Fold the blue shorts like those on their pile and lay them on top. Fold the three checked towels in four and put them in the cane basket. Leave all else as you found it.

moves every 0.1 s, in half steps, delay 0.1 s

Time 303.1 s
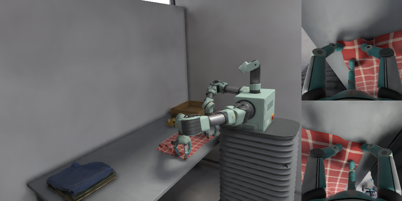C514 R601677650500600500560500420054t500465647i530518646m469517646e633594707 L542677578500600500408500540053t500536646i528483646m470483646e545602510

Lt500504501i507497502
Rt500498500m498502500 Li507497502m496498501
Lt500502500m496498501
Ri504501501 L501502498t500501500i507497501
Lm497499501
Rm498501501 Li507498501
Lt500499500
Li506499501
Rt500497501i506503501m496503501 Lt500501500i508498501m495498501
R503496502i507503501m495503501 L503496499t500502500
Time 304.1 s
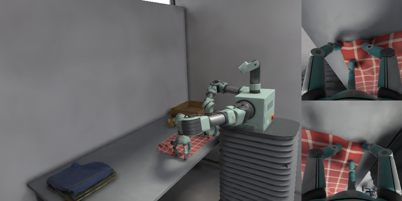C514 R601677650500600500559500420057t500463647i531518647m469518647e633594707 L542677578500600500408500540059t500538647i533481647m468481647e546602509

R503490502i507503501 L503490499m494498501
R502480501500498500500t500497500m495503500 L501480498500502500500i507498501
R502470501t500499500i502501500 L500470500t500499500i503498500
R501464503499492502500t500501499i497499499m501499499 L500464500500508500500t500499500i496501499m502500499
R497464508499486502500 L496464502500514500500i494502499m503501499
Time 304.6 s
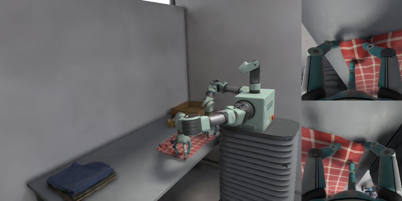C514 R601674650500600500560500420066t500460647i537521647m464521647e634591708 L541674578500600500409500541067t500539647i539479647m463480647e546601509

R490468520500474500500m502498500 L483468508500526500500m503501499
R479472534500464500500i498499500 L466470517500536500500i497501500
R469476546500456500500 L450476523500544500500
R462480557500452500500 L443478528499548502500
R460486560500450500500 L441484529501550503500
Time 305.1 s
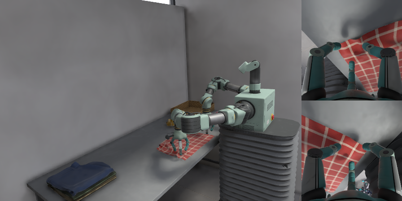C514 R597668657500600500578500437061t500462646i534519647m466519647e638586709 L534669581500600500421500562062t500538647i534481647m466480647e545598512

R463492559500450500500 L444490529499550502500
R465500556501450503500 L447500528500550500500
R466508554501450503500 L450508528500548500500e482486540
R468514551501452503500 L455514526502546501500
R471518546500456500500 L460516522502544501500
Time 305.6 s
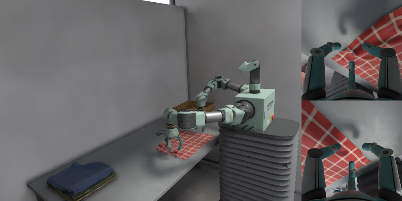C514 R589669668500600500594500467061t500462646i533519647m466519647e640585711 L523669586500600500446500584062t500538647i533481647m466480647e541596520

R478518538500464500500 L469516519500536500500
R484514530500474500500 L477514514500528500500
R491510518502484501500 L487508509
L495502504501508503500
hold
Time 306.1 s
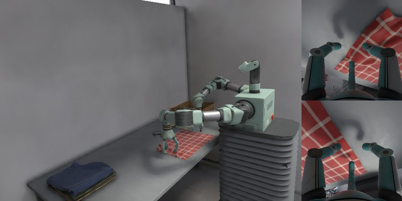C514 R585672674500600500599500485061t500462646i533519647m466519647e639587711 L518672589500600500463500593062t500538647i533481647m466480647e539596524

hold
hold
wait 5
R500500500 L502500501
R500506500 L502508501
R499514502 L500514500
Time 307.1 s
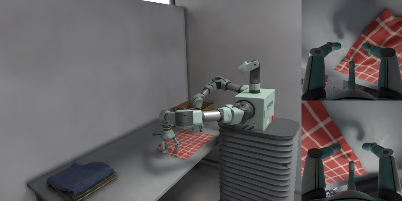C514 R585672674500600500599500485061t500462646i533519647m466519647e639587711 L518673589500600500463500593062t500538647i533481647m466480647e539596524

R501518503 L499518497
R501520503 L499518497500500500500
R501520503 L499520497
R502518501 L499518497
R502514501 L500514500
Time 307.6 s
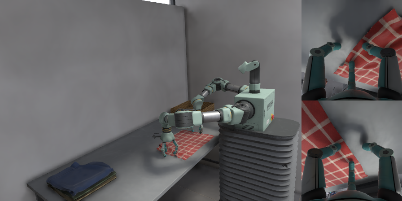C514 R584677674500600500599500485061t500462646i533519647m466519647e638590711 L517677589500600500463500593062t500538647i533481647m466480647e539598524

R503508499 L500510500
R502508501 Lm501501500
R502506501 L501506498
Rm500501501 L501504498t500501500m501501501
R502504501
hold
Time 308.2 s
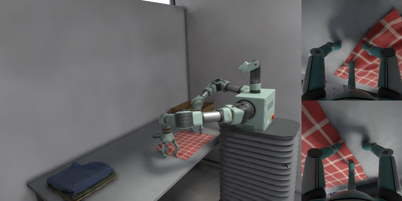C514 R584677674500600500599500485061t500462646i533519647m467519646e638591711 L517677589500600500463500593061t500538647i533481647m466480646e539598525

Rt500500501m500501501
Lm502501501
hold
Rt500499500
Lm502501501
hold
Rt500503500i497498500m502499501 Lt500497500i497502500m504503500
R502504501t500505500i496497500m504498500 Lt500495500i495502500m505503500
R501504498t500505500i496497500 L502504501i495502500
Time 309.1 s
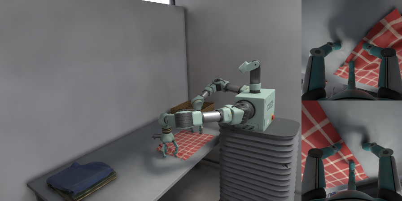C514 R584677674500600500599500485059t500463647i532518647m467519646e638591711 L517677589501600500463500593058t500537646i532482647m468481647e539598525

Rt500505500i495498500m504497500 L503504502t500495500i496502500m504503500
R501504498t500505500i495498500m504497500 Lt500495500i496503500m504503500
R501504498t500505500i495498500 L504504500i496503500m504503500
R501504498t500505500i496497500m503498500 L506504501t500496500i496503500m503502500
R501504498t500505500i496497500m503498501 Lt500496500i496502500m503502500
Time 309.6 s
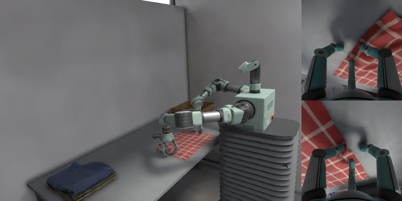C514 R584677674500600500599500485044t500471646i525515647m472517646e638591710 L517677589500600500463500593044t500530646i526485647m474484646e539598525

R501504498t500504500i496497500m503498501 L506504501t500496500i496502500m503502500
R499504497t500504500i496498500m503498501 Lt500496501i496502500m503502501
Rt500504500i495498500m503497500 L506504501t500496501i496502500m503502501
R499504497t500504500i495498500m503497500 Lt500496500i496502500m503502501
Rt500504501i496497500m503497501 L506506501t500495500i496503500m503503500
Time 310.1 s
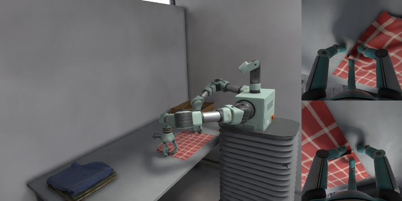C514 R583677673500600500599500485031t500478646i519511647m477514646e637591710 L518677590500600501463499593032t500524647i520488647m478487646e539598525

R502504497t500504501i496497500 Lt500495500i496503500m503503500
R502506497t500504501i496497500m503498501 L504504500t500496500i496503500m503503500
R502506497t500505500i495497500m504497500 L504504500t500496500i495502500m503502501
R502504497t500505500i495497500m504497500 L506504501t500496501i495502500m503502501
R501504498t500505500i495497500m503497500 Lt500496501i495502500m503502501
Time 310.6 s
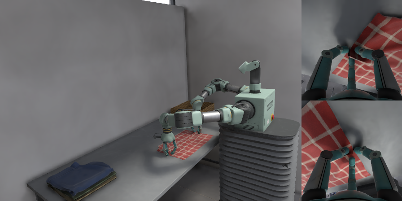C514 R583677672499600500599501485018t500485647i513507647m482511646e637591710 L518677590500600500463499593019t500516646i514492647m484490646e538598525

R501504498t500505500i495497500m503497500 L506506501t500496501i495503500m503503501
R501504498t500505500i495497499m503497500 L506506501t500495500i495503500m503503500
R502506497t500504500i495497499m503497500 Lt500495500i495503500m504503500
R502504497t500505500i495497499m503497500 L506504501t500495500i495503499m504503500
R502504497t500504500i495497500m503497500 Lt500500499i494504499m504503500
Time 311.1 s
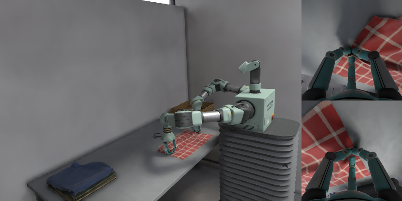C514 R582677672500600500599501485005t500492646i507504647m487508646e636591709 L519677591499600501463499593006t500509647i509494648m489493647e538598526

Rt500499500i494497499m503497500 Lt500501500m505503500
R501506498i494496499m504497500 Li498502499m505503500
R501506498m505497500 Lm506503499
R501504498m505497500 Lt500487493i482510489m515509490
Rt500513493i483491488m515491490 Lt500475484i467518473m529516475
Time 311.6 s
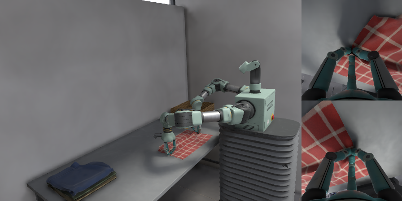C514 R583677672500600500599500485003t500490647i505502649m489506648e636591709 L519677591500600500463500593004t500511647i509496648m492495648e538598526

Rt500526484i468483472m529483476 Lt500466474i458523456m538522459
Rt500533475i459478454m539478460 Li459522457m537522461
Lt500467475
Rm538478462 Li460522458
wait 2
Ri459478455
R504504500t500521484i468483468m530483473 L504502498t500477483i468517471m528517473
Rt500495497i495498490m505497492 L502502497t500501496i495502492m503502493
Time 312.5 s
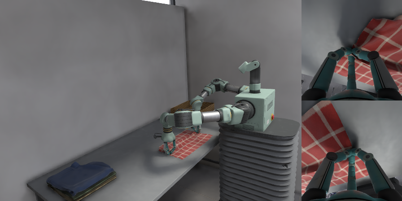C514 R582677672500600500599500485000t500494645i505502648m490506646e636591709 L519677591500600500463499593001t500510646i507497647m494496646e538598526

R506504501t500474501i523514499m481511500 Lt500524500i521487499m478488500
R505502503t500468502i529518500m476514501 L499500497t500529501i527483500m472484501
R505498503t500470502i529518502m475515503 Lt500530502i527482502m472484503
R507500504t500478501i514509500m482511501 L502500497t500522501i513492501m480489501
Rt500487500i506504500m487508501 L500502496t500513500m487492501
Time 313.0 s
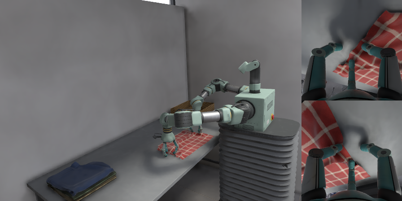C514 R583677672500600500599500485061t500459646i533519646m469517645e636591709 L519677590500600500463500593064t500543646i534480646m467481646e538598526

Rt500491500i501501500m493505501 Lt500508499m493496500
R506502501t500510499i489493497m511494498 L500502496t500486498i484509496m516509497
R508502503t500526495i474485490m528484491 Lt500468493i469518486m535519487
R507500504t500537488i463478479m540477479 L500500496t500460487i461523476m544525476
Rt500529489i470483483m532482482 Lt500505503i513492504m489494504
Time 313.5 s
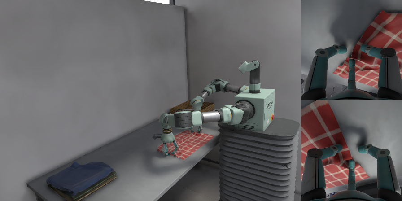C514 R583678673500600500599500485015t500478641i511506637m489506637e637591710 L518678590500600500463500593009t500519639i508497635m491496636e539598525

R505498503t500489506i518510510m482511509 L501496498t500521508i527483512m474484512
R505500503t500473510i531520514m468521514 L501496498t500524508i530480511m471480511
R507502504t500473507i533521511m467521511 L500498496i513492503m487492503
R504506505i515509503m485509503 Lt500508500i503499500m493496501
R504508505t500491500i503502500m492505501 L498504496i498501500
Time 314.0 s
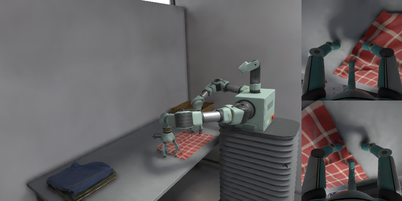C514 R584677673499600500599501485063t500461647i536521647m467519646e638591710 L518677589500600500463499593064t500540647i535480647m466481647e539598525

R505506503t500495499i498499500m495503501 Lt500503498
R505504503t500498498i498498499 L499504497t500498500
R505502503t500502499i498498500 L500502496t500496501
R505502503t500504501 Lt500496501m500498501
R508502503m498503501 L500502496m501499501
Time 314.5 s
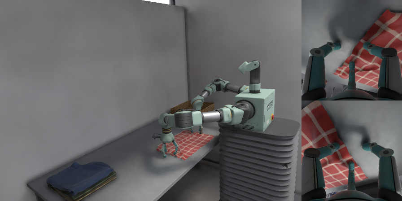C514 R584677674500600500599500485064t500459646i533519647m464519646e638591711 L517677589500600500463500593064t500540647i533480647m464480647e539598525

L500502496
R506502501t500501500i501500500m500502501 Lm502499501
Rt500501500 Lt500499499m503499500
Rm501502501
Rt500501500 Lm503499500
Rm502502501
Lm503499501
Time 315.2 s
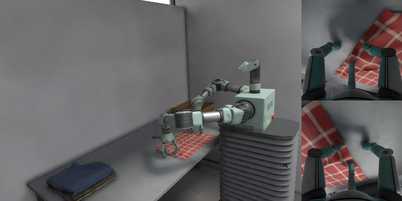C514 R585677674500600500599500485062t500462647i533519647m465520647e639591711 L517677588500600500463500593061t500538646i533481647m467480647e539598524

Rm502501501
Rm502501501 Lm502500501
R503498499m502501501 L503498499
R503492499 L503492499t500501501m501500500
R503484499m502501500 L503484499
R503480499m502500500 L503478499
R500478496m500499499 L507476504m499501500
R498484492 L511482509
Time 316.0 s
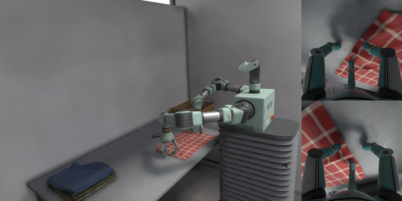C514 R585675674500600500599500485061t500462646i533519647m468521647e639589711 L517675588500600500463500593061t500539647i533481647m468480647e539597524

R494488487m499499499 L513488513
R489494484 L515494517
R490496486 L512496515
L511496509
hold
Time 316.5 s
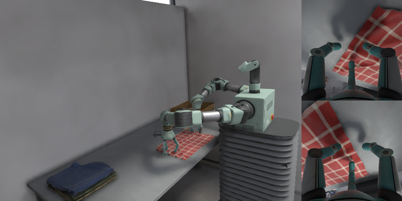C514 R583674672500600500599500485061t500462646i533519647m467520646e637589709 L519674591500600500463500593061t500539647i533481647m467481647e539597525

hold
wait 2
R503498499
R505502496 L501502498
R506508494 L502508497
R510512492 L503512495
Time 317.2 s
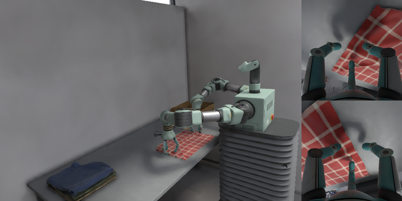C514 R583674671500600500599500485061t500462647i533519647m467520646e636589709 L519674591500600500463500593061t500539647i533481647m467481647e539597525

R510514492 L503514495
R510514492 L503514495
R508514491 L503512495
R506512494 L503510495
R505508496 L502508497
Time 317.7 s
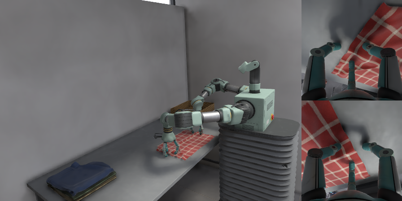C514 R584677670500600500599500485061t500462646i534519647m467519646e636591709 L520677590500600500463500593061t500539647i533481647m467481647e539598525

R503508499
R503506499m499500501 Lm499499500
Ri499501500 Lt500499499
L503504499m499498500
R503504499t500499500 Lm499498501
Ri499501500 Li501500500
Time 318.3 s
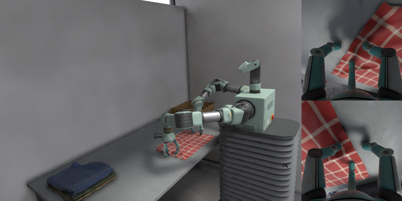C514 R584677669500600500599500485060t500462646i534519646m468519646e636591709 L520677590500600500463500593060t500538646i533481647m467482646e539598525

hold
Rm498501502
hold
Rm497501502
Lm498497501
Ri500499500m498500501 Lm499498501
Rt500505500i496497500m504497500 Lt500496500i496502500m503501501
hold
R502504501t500505500 L503504499m504502500
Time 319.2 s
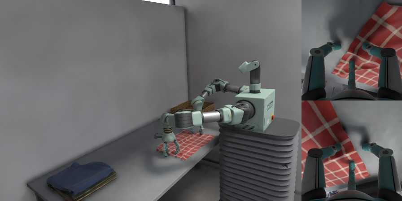C514 R584677669500600499599500485054t500465646i530518646m470517646e636591709 L520677590500600500463500593056t500535646i531482646m468482646e539598525

Rt500504500i496498500m504498500 Lt500496500i496502500m504502500
R502504501t500504500i496498500m504498500 Li496502500
Rt500504500i496498500 Lt500496501m503502501
Rt500504500i496498500m503498500 Lt500496501i496503501m503502501
Rt500504500i496498500m503498500 Lt500496500i496502500
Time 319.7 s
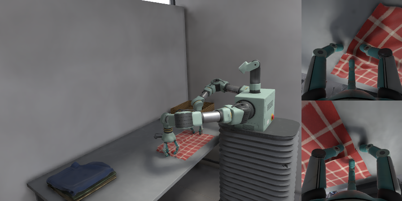C514 R584677669500600500599500485043t500470646i525515646m474515646e636591709 L520677590500600500463500593046t500530647i527484647m473484646e539598525

Rt500504500i496498500 Lt500495500i496503500m504502500
Rt500504501i497498501m503498501 L501504498t500495500i495503500m504502500
Rt500504501i497498501 Lt500495500
Rt500504500i496497500m503498501 Lt500495500i496503500m503502500
R503506499t500505500i495497500m504498500 Lt500495500i496503500m503502501
